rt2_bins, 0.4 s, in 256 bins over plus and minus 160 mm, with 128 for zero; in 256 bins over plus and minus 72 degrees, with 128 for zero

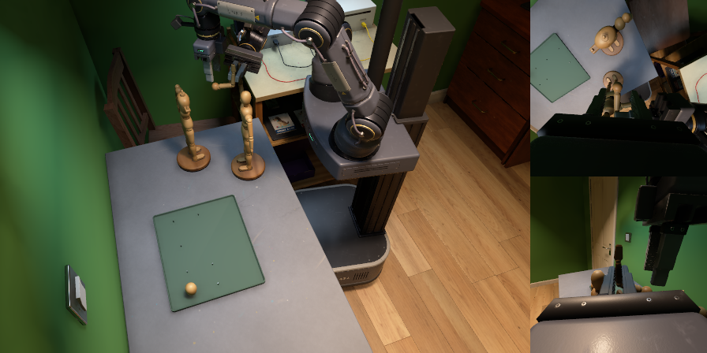R 420 22 359, 39 92 6, 91 -39 16, 11. L 479 4 367, 0 0 -100, -45 -89 0, 44. Base. Camera 482 1011 1088, -10 -63 -77, -99 16 -1

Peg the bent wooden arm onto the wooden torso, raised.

0 128 128 128 128 128 128 255 129 126 118 129 129 130 153 128 128 128
